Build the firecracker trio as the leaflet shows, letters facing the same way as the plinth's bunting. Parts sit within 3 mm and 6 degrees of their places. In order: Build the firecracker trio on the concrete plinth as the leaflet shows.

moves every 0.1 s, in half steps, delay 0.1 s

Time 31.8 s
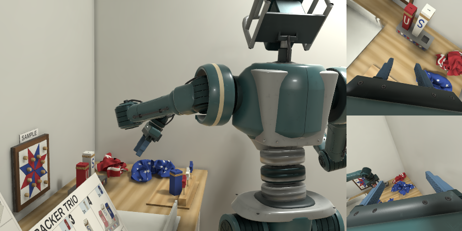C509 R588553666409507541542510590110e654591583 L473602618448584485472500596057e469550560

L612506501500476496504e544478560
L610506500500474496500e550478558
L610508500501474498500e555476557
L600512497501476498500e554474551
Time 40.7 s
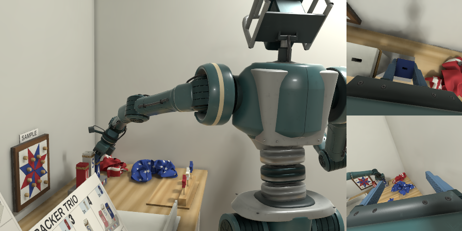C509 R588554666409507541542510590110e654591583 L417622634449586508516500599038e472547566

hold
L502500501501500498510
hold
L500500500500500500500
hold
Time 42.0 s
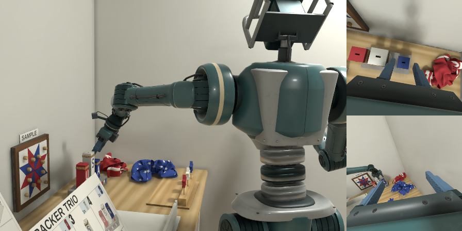C509 R588554666409507541542510590110e654591583 L424602632450586512523500597048e459532552

L576462463498534499500
L579482462499538497500
L577494461499538497497
L576502463500536500500
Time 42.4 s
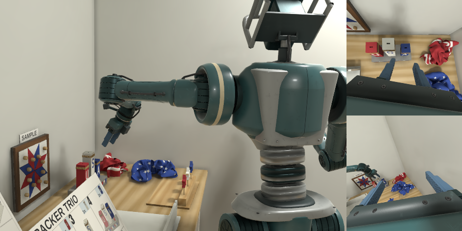C509 R588554666409507541542510590110e654591583 L439595624455586524547500588046e452529537

L576508463500538500500
L577514461498538499500
L576514460498538499500
L576514460498536499500e493498464
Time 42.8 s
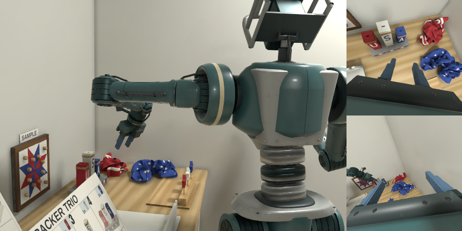C509 R588554666409507541542510590110e654591583 L456596616463586536569500572045e450529527

L576514460498536499500e493494464
L575512462500536500500
L577514461500538500497
L576514460499538497500
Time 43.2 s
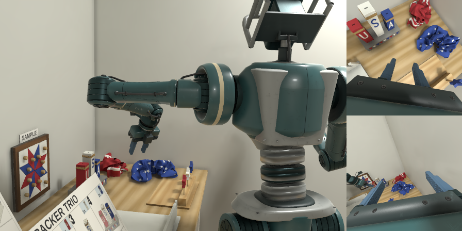C509 R588554666409507541542510590110e654591582 L472599607473586544586500551045e449529521

L576512460499538497500
L576512460500536500500
L577514458500536500500
L578514459500538500500
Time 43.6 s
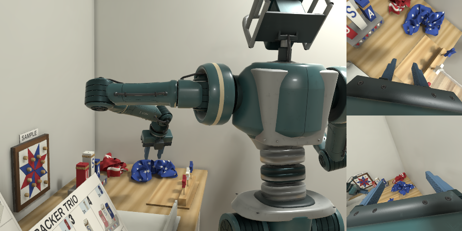C509 R588554666409507541542510590110e654591582 L488601598487586550597500525042e449531516

L577514458500538500500
L576516460500536500500
L574518464498534499500
L567520471498530499500e499506522
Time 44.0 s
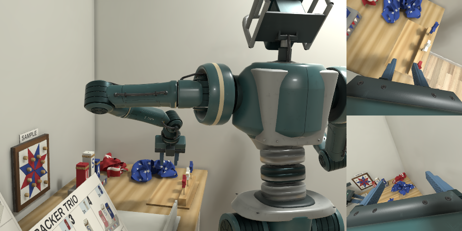C509 R588554666409507541542510590110e654591582 L504605589501586551600500498042e449533517

L553522480500526500500e501506526
L535522490500518500500
L523520497
L509512500501504498500
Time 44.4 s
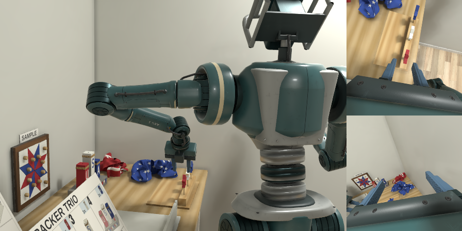C509 R588554666409507541542510590110e654591582 L515609586509586550598500482042e450535523

hold
L500500500500500500500
hold
hold
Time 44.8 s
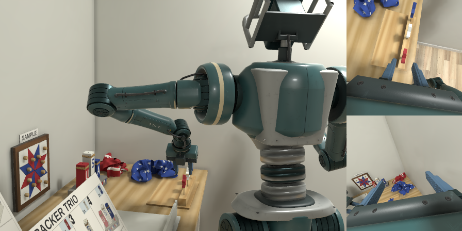C509 R588554666409507541542510590110e654591582 L515610586510586551598500481042e450535523

hold
L499512506499500497500
L500524516498500496500
L503536523498500496500
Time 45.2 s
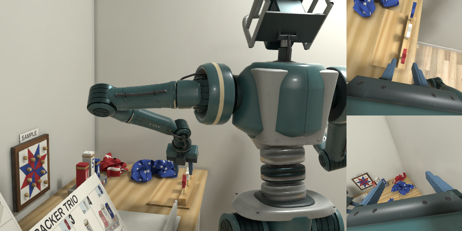C509 R588554666409507541542510590110e654591582 L515612587511586550598499481042e450536524

L504542525
L506544526
L506542526
L505534519e508514530
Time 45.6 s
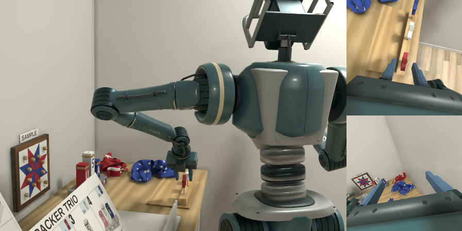C509 R588554666409507541542510590110e654591582 L516620592512586549598497481042e452540532

L504524514
L501510507
hold
hold
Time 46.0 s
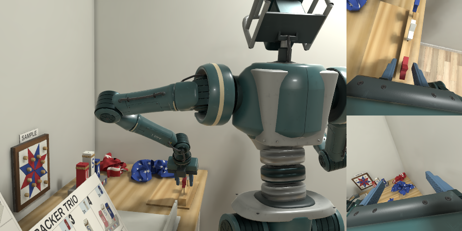C509 R588554666409507541542510590110e654591583 L517625595512586550598497481042e453541535

L500500500500500500465
hold
hold
hold
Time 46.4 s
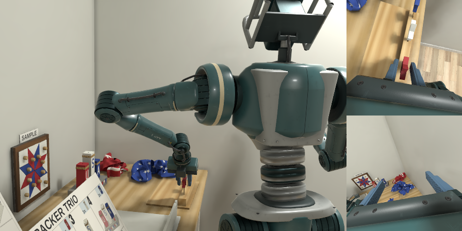C509 R588554666409507541542510590110e654591583 L517625595512586550598497481022e453542535

hold
hold
hold
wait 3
L500482500
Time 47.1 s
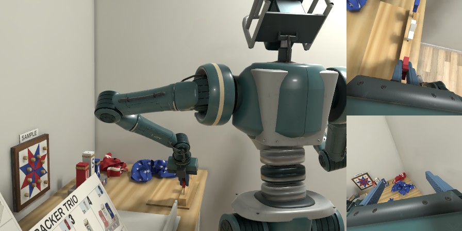C509 R588554666409507541542510590110e654591583 L517625595512586550598497481012e453542535

L497460501
L485438505
L468430512501498498500
L438436520503498499500
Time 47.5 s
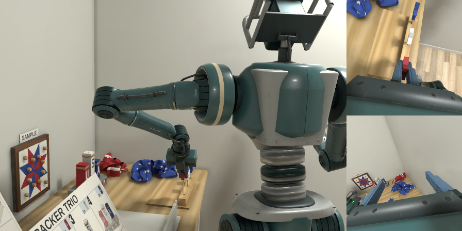C509 R588554666409507541542510590110e654591583 L514613596512586550598497482012e451535529

L414450529504500500500e486460432
L400464535505500498500e492468438
L394472536507498499500
L395478535506498501500
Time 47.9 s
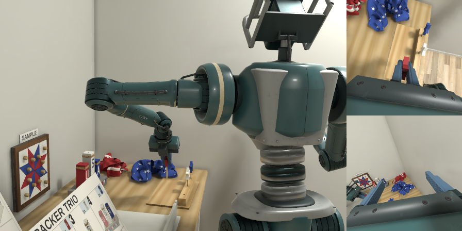C509 R588554666409507541542510590110e654591582 L493604603512584553598497482012e449529516

L395478535506498501500
L394476536506500501500
L395476535506500501500
L397476536507498499500
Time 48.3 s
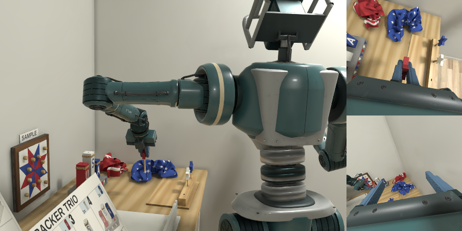C509 R588554666409507541542510590110e654591583 L471599611511581557599498483012e449528511

L395476535
L395478535504500500500
L397478536506500501500
L397478536506498501500
